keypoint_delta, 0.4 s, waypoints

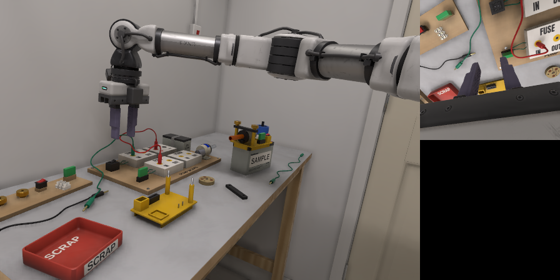R -197 159 663, -2 100 1, 57 1 82, 35. Base. Camera 1079, 2 23 97, 100 -10 0

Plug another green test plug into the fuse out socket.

R511519478483494493433494512 B500500500
